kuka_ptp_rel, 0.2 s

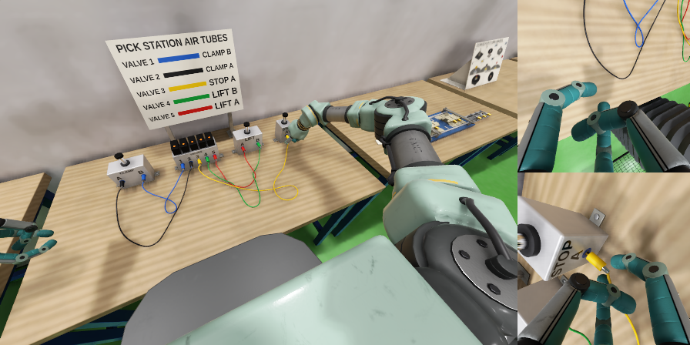R joints 86 50 -113 66 -105 42 12, 669 -442 52, 50 0 -87, -87 -1 -50, 28, tips 0 28 102, 17 9 146, -17 9 146. L joints 100 82 -105 103 -88 74 -71, 444 394 176, 21 -46 -86, 36 -78 50, 28, tips 0 -28 103, 17 -9 146, -16 -9 146. Torso joints 430. Base. Head -23 50. Camera 97 -29 610, 59 -25 -77, -39 -92 0

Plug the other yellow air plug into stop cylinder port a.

R: GRIP(14.7)
R: SET_index({index_x -10.4, index_y -5.1, index_z -1.1})
R: SET_middle({middle_x 11.6, middle_y -5.3, middle_z -2.2})
L: GRIP(28.4)
